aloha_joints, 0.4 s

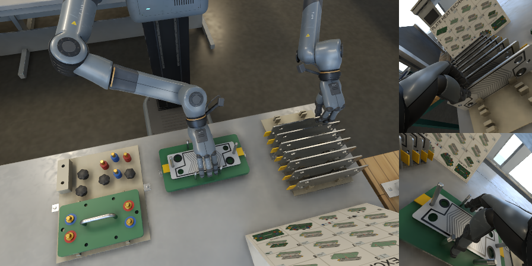R joints 69 36 -93 97 28 -63 100, 597 20 40, 5 5 -100, 100 -1 5, 96, tips 17 -13 122, 29 106 123, 6 107 125, -18 107 121. L joints 3 86 -27 109 45 -32 46, 562 436 87, 11 0 -99, -99 0 -11, 0, tips 16 -40 123, 24 -54 124, 6 -54 124, -14 -42 57. Torso joints 625. Base. Camera 942 -108 803, -50 14 -86, 24 97 2
[0.055, 1.496, -0.480, 1.907, 0.789, -0.554, 0.802, 0.00, 0.016, -0.040, 0.123, 0.024, -0.054, 0.124, 0.006, -0.054, 0.124, -0.014, -0.042, 0.057, 1.201, 0.628, -1.623, 1.697, 0.487, -1.108, 1.749, 1.00, 0.017, -0.013, 0.122, 0.029, 0.106, 0.123, 0.006, 0.107, 0.125, -0.018, 0.107, 0.121, 0.625, 0.000, 0.000, 0.000]

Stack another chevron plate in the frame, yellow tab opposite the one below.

[0.046, 1.587, -0.436, 1.957, 0.872, -0.562, 0.806, 0.00, 0.022, -0.067, 0.110, 0.023, -0.040, 0.118, 0.006, -0.042, 0.117, -0.013, -0.042, 0.057, 1.253, 0.687, -1.560, 1.803, 0.553, -1.187, 1.709, 1.00, 0.017, -0.013, 0.122, 0.029, 0.106, 0.124, 0.006, 0.108, 0.125, -0.018, 0.107, 0.121, 0.626, 0.000, 0.000, 0.000]
